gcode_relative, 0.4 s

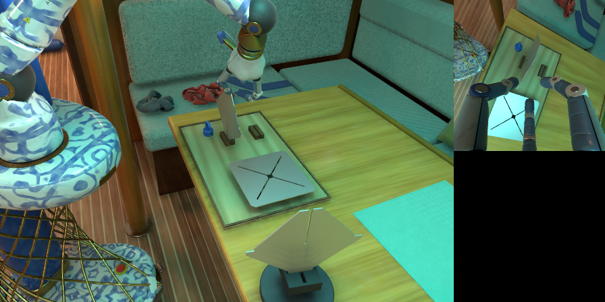R 431 360 237, -28 38 -88, 80 60 0, 43, tips 0 -29 146, 26 15 147, -25 15 147. Camera 728 -428 684, -31 73 -61, 92 39 0

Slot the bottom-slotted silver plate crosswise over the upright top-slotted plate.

G91 G1 X-12.6 Y17.8 Z-14.9 A-0.3 B0.0 C4.2 S42.7
